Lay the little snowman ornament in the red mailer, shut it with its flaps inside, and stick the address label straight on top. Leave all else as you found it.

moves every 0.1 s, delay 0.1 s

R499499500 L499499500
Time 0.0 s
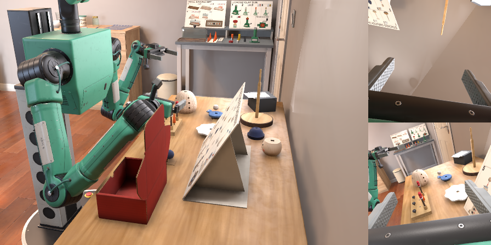C522 R486598541534506594593513465110e402660492 L481591694578507437563495578110e400667700

R499498500 L499498500
R499494500e500495500 L499494500e500495500
R499489500e500489500 L499489500e500489499
R499484500e500484501 L499484500e500484498
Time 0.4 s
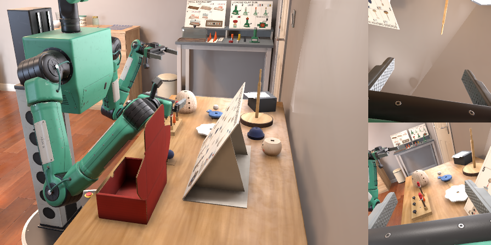C522 R486596541534506594593513465110e403659492 L481590694578507437563495578110e400666700

R499480500e500481500 L499480500e500481500
R499475500e502478499 L499475500e502478504
R498474500e503477498 L498474500e502477505
R499475500e502478499 L498475500e502478503
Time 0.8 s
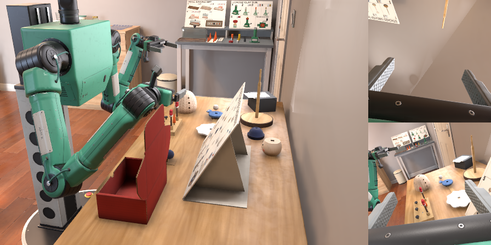C522 R486587541534506594593513465110e403651492 L481580694578507437563495578110e400658701

R499477500e501479500 L499477500e501479501
R499479500e500480500 L499479500e500480500
R499479500e500480500 L499479500e500480500
R499480500e499480500 L499479500e500480499
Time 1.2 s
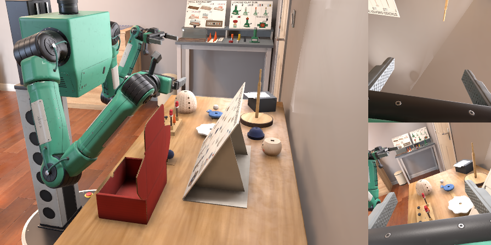C522 R486577541534506594593513465110e404641491 L481571694578507438563495578110e401648702

R499479500e500479500 L499479500e500479499
R499478500e500479500 L499479500e500479500
R499479500e500479501 L499479499e500479499
R498480500e499480501 L499479499e500480499
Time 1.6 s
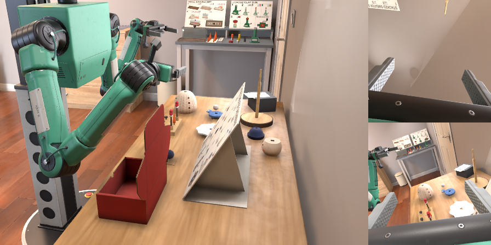C522 R486568541534506594593513465110e404632491 L481562694578507437563495578110e401639702

R498479499e500480500 L498478500e501479500
R499478499e501479500 L498478500e501480501
R499478500e501479500 L499479500e500479500
R499479500e500480500 L499479500e500480500
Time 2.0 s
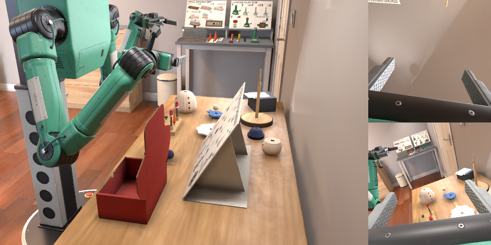C522 R486559541534506594593513465110e404623491 L481552693578507437563495578110e401630702

R499480500e500480500 L499480500e500480499
R499479500e500480500 L499479500e500480500
R499480500e500480501 L499480500e500480499
R498480500e499480501 L498480500e500480499
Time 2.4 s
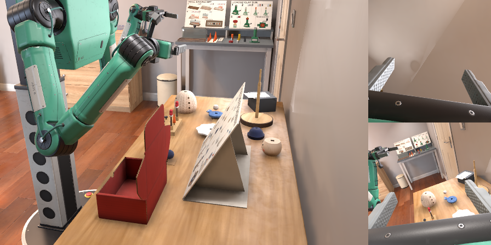C522 R486550541534506594593513465110e404614491 L481544694578507437563495578110e401621701

R498482500e498481501 L498482500e499481497
R499486500e497483502 L499486500e497483494
R499491500e498489502 L499491500e498489495
hold
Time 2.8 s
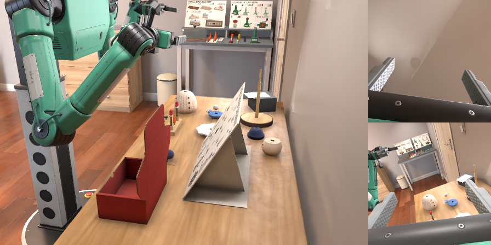C522 R486544541534506594593513465110e403606492 L481537694578507437563495578110e400613700

hold
hold
B497496495
B491487484
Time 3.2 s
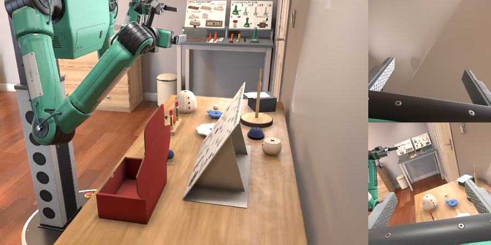C522 R486543541534507594593513465110e402605492 L481537693578507437563495578110e400612699

B483475471
B476464459
B470457450
B466453444
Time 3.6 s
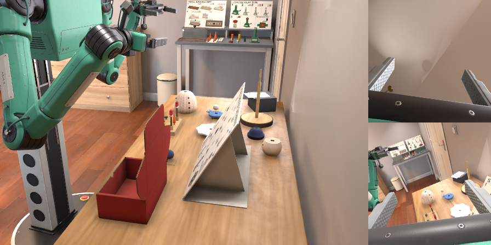C522 R468543521543507590589513456110e384605482 L478537673571507430570495571110e398612689

R499499501 B465451442
B467453445
B470458450
B476465458
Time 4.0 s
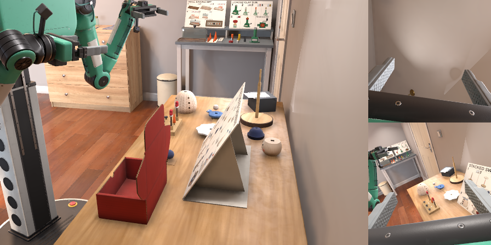C522 R432543490558506581580513442110e343605467 L468536638558507419581495558110e393612668

B482474469
B491486483
hold
hold
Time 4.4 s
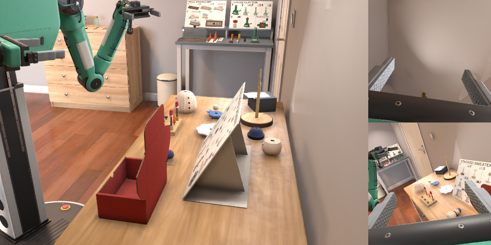C522 R414543478564506576575513436110e320605461 L461536623552507415586495552110e388612657

hold
hold
hold
hold
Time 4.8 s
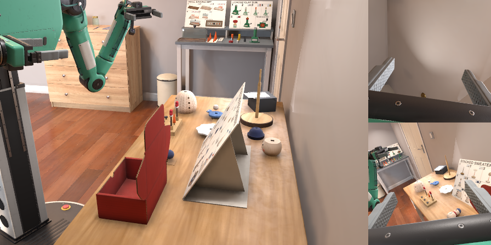C522 R416543479564506576575513436110e320605461 L463537624552507415586495552110e389612657

hold
hold
R495501497501496504478
R490503493503491508500
